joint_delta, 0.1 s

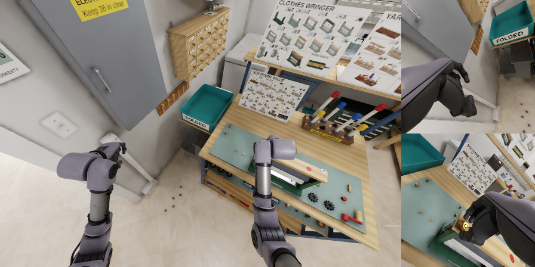R joints 22 2 102 -18 -90 21, 558 -337 239, 0 -6 -100, 88 -47 3, 29, tips 15 23 125, 22 67 126, 5 66 125, -11 41 63, -27 38 57. L joints 13 21 126 13 -99 17, 488 357 290, 4 3 -100, -99 -14 -4, 17, tips 16 -24 108, 23 -69 110, 5 -44 74, -11 -40 66, -27 -38 60. Torso joints 649. Base. Head 0 55. Camera 232 0 852, 57 0 -82, 0 -100 0

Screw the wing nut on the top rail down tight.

R500500500500500500499t500503500i500501500m500501500r500500502l500500501 L500500500500500500501t500500500i500499500m500500500r500500499l500500500
